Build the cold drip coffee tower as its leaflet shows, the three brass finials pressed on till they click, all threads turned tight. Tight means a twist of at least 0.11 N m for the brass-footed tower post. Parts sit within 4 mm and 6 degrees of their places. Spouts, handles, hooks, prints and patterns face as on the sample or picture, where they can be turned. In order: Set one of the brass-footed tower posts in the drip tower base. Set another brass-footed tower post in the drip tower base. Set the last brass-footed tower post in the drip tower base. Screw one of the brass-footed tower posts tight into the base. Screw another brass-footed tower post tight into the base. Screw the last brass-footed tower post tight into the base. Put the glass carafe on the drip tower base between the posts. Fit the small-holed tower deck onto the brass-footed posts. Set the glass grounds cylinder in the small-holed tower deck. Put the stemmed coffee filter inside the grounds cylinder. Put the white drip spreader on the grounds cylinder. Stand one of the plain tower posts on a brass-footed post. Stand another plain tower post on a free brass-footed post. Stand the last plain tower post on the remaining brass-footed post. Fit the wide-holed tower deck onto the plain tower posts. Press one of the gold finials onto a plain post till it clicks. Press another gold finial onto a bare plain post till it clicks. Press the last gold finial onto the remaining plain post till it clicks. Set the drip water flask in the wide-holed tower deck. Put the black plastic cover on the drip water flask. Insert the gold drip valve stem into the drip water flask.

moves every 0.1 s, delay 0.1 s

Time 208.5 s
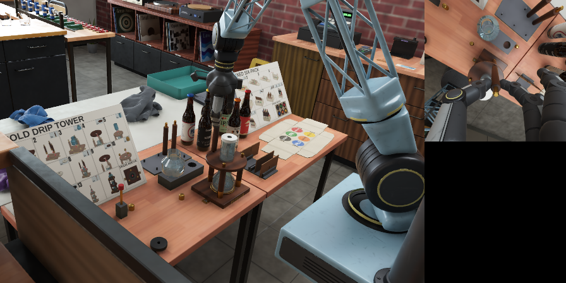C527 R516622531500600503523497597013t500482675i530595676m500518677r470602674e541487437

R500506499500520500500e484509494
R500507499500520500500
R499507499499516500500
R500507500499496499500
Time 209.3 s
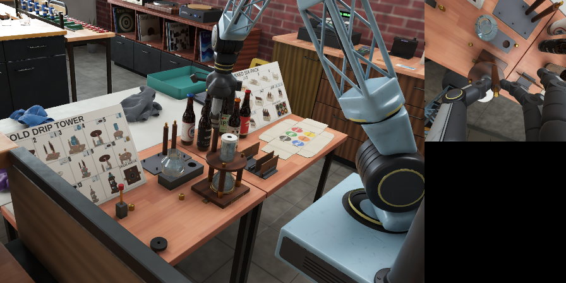C527 R516623531500600503500497600013t500482674i530595676m500518677r470602674e542486438

R500507500499460500500e514495513
R500507500500460500500
R501506499500463500500
R500506500500475500500
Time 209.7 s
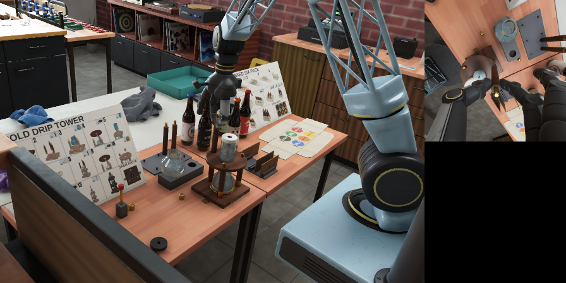C527 R516624531498600502450497586013t500482674i530595676m500518677r470602674e549484443

R500506500
hold
hold
R500503500
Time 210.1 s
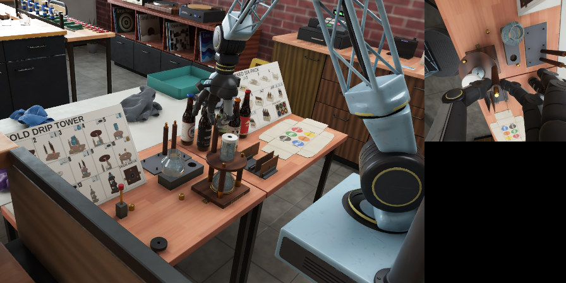C527 R516624531498600502446497584013t500482674i530595676m500518677r470602674e550483444

R500501500t500519492m500467484r500505497
R500500500t500507498m500488496r500502499
Rt500500499m500500501r500501500
Rt500500499m500501500
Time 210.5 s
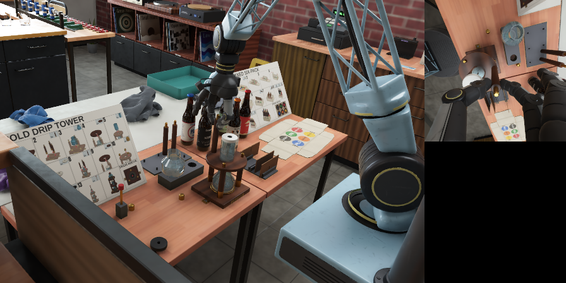C527 R516623531498600502446497584015t500481675i530595676m500519678r470603674e550483444

Rt500500499
Rt500499500m500500499r500498501
Rt500497500i500505497m500502499r500503499
Rt500493501i500513493m500505500r500510493
Rt500492501i500517491m500506500r500516489
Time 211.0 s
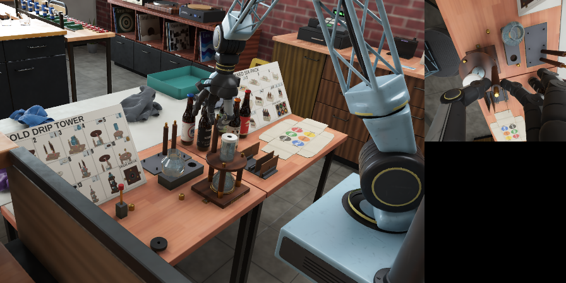C527 R516624531498600502446497584020t500478675i530597675m500521677r470604673e550483444

Rt500495501i500520488m500504501r500511492
Ri500516489
Ri500511491r500510492
Ri500506495
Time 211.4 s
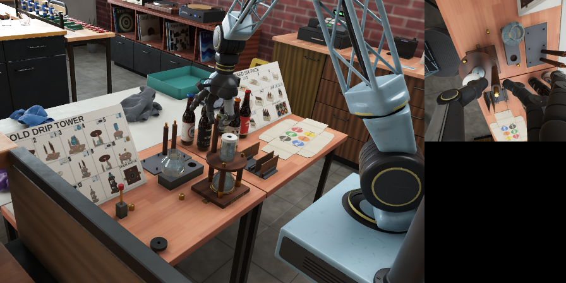C527 R516624531498600502446497584031t500472676i530619661m500526678r470616664e550483444

Ri500504497r500507494
hold
R500499500
R500491500500499500500
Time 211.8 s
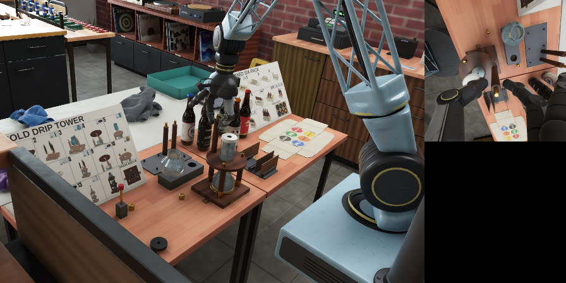C527 R516623531498600502446497584031t500472676i530624658m500526678r470624657e550483444

R500482500500497500500
R497471503500495500500i500502498
R493467507499492499500
R487470514499490499500
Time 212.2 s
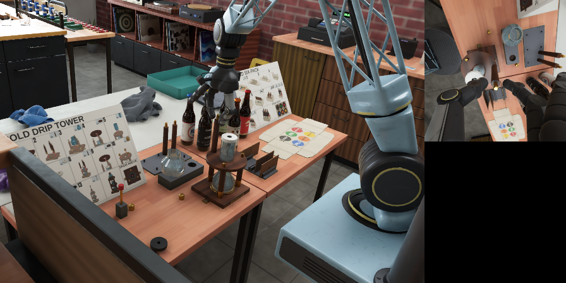C527 R515615531498600502442497581031t500472676i530623658m500526678r470625657e555481442

R480478521499490499500t500498500m500501500
R472489529499490500500t500497500m500502500e478515517
R467500534500490500500
R464510537500490500500
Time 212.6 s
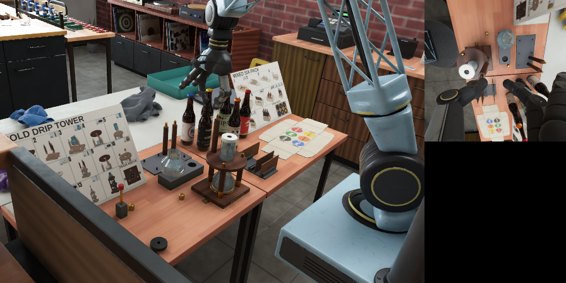C527 R505607541498600500430499572034t500471676i530623659m500528678r470625657e547486448

R465517536500491500500
R466523536500491500500
R467527534500490500500
R468530533501490500500
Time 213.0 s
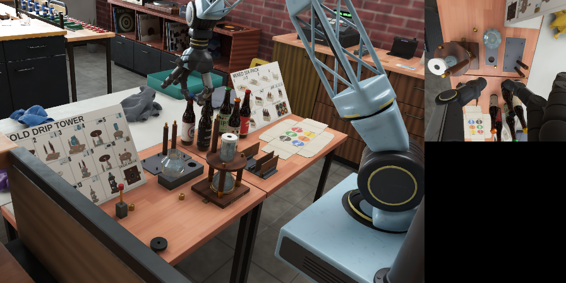C527 R490614555500600500421500562036t500470676i530623659m500528678r470625657e535499462

R469532532501490501500e476537531
R470533531501490501500
R470535530500490500500
R474535528500491500500
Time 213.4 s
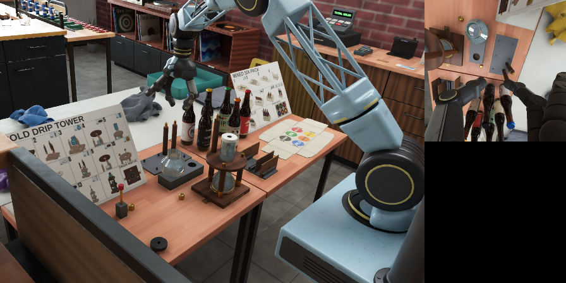C527 R477627567500600499413501549036t500469676i530623659m500528678r470625657e525516475

R477534524501491501500
R484528516501490501500
R490521509501491501500
R496512505501494501500
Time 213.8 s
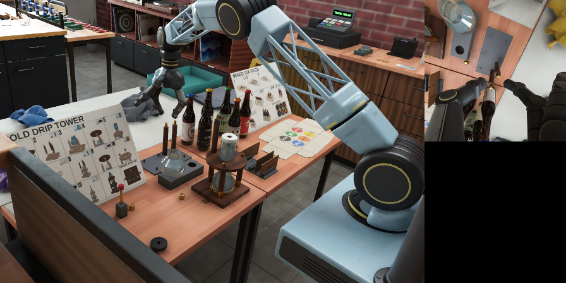C527 R468641576501600499407501535036t500469676i530623659m500528678r470625657e521528484

hold
hold
hold
R500505499
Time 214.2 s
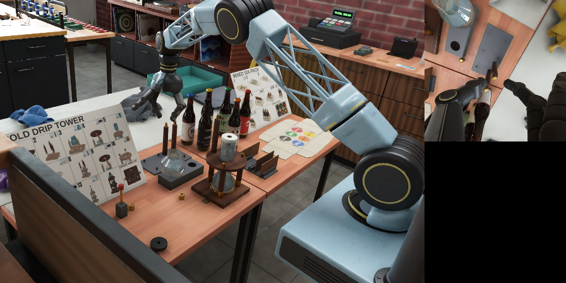C527 R468642577500600500406500533036t500469676i530623659m500528678r470625657e521529484

R501511499
R501518499
R501520500
R501521500
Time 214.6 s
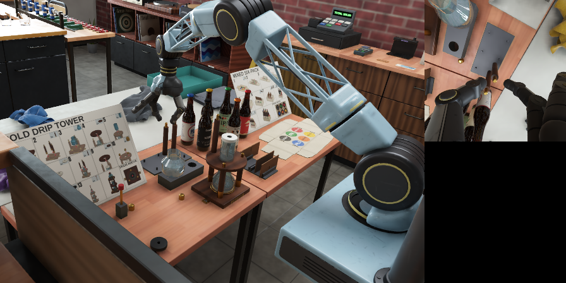C527 R468648576500600500406500533036t500469676i530623659m500528678r470625657e521531485

R501521500t500501500i500502498m500498500e493512502
R500519500t500505500m500495500e494511501
R499514500m500495500
R500507500t500505500m500495500
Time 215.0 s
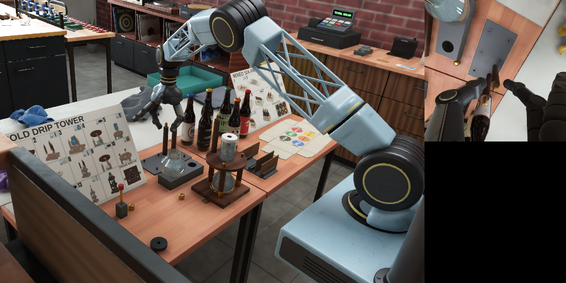C527 R468655576500600500406500534031t500472676i530622659m500526678r470625657e519535486

Rt500505500m500495500
Rt500505500m500495500
Rt500505500m500495500
Rt500505500m500494500
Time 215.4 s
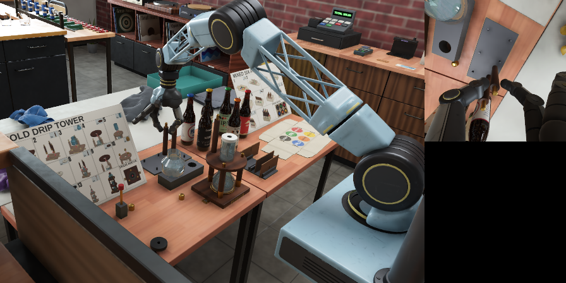C527 R468657576500600500406500534018t500478676i530622659m500519678r470625657e519535486

Rt500501500m500498499
Rt500506497i500501499m500488495r500498501
Rt500513494i500497502m500478490r500495505
Rt500518492i500493505m500472486r500493506
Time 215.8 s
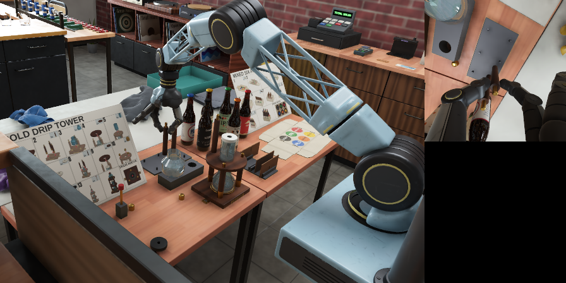C527 R468657576500600500406500534015t500479675i530620661m500517678r470622659e519535486

Ri500492506m500473487r500492506
R500496500t500517493i500495504m500472487r500492506
R500492500i500498501r500492506
R500485500m500473487r500492505
